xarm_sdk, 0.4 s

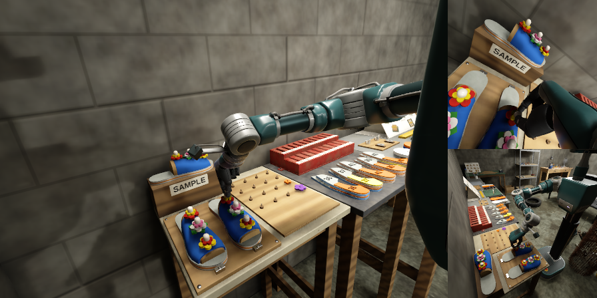R 532 84 108, 0 0 -100, 99 -10 0, 0, tips 15 37 123, 16 58 125, 7 45 64, -10 42 57, -22 42 51. Base. Camera 39 289 419, 87 -38 -32, -42 -90 -10
arm.set_servo_cartesian([531.5, 84.0, 108.4, 179.8, 0.0, 84.1])
arm.set_gripper_position(0)
arm.move_thumb(14.5, 36.7, 123.2)
arm.move_index(16.0, 57.6, 125.0)
arm.move_middle(6.9, 45.2, 63.6)
arm.move_ring(-10.2, 42.5, 56.7)
arm.move_little(-21.8, 41.7, 51.5)
base.move(0.0, 0.0, 0.0)

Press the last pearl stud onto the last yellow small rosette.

arm.set_servo_cartesian([531.0, 83.4, 93.4, 179.9, 0.0, 84.1])
arm.set_gripper_position(4)
arm.move_thumb(20.7, 70.9, 104.9)
arm.move_index(22.8, 23.0, 105.2)
arm.move_middle(6.9, 45.2, 62.6)
arm.move_ring(-10.5, 42.4, 56.0)
arm.move_little(-21.2, 40.8, 52.0)
base.move(0.0, -0.1, 0.0)
